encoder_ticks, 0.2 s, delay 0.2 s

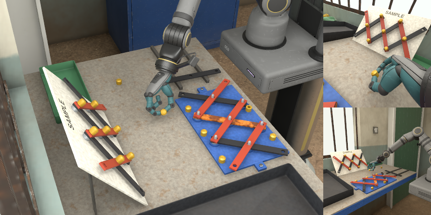R joints 19 41 44 103 -38 5 47, 544 237 30, -7 50 -86, 99 13 0, 5, tips 15 26 90, 15 50 92, 5 38 53. Torso joints 477. Base. Camera 907 1035 830, -31 -68 -66, -92 40 2
2265,2510,2550,3222,1612,2102,2582,5,15,26,90,15,50,92,5,38,53,477,0,0,2048

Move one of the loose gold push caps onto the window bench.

2383,2654,2615,3250,1618,1931,2596,0,15,35,87,17,41,86,5,38,52,477,0,0,2048
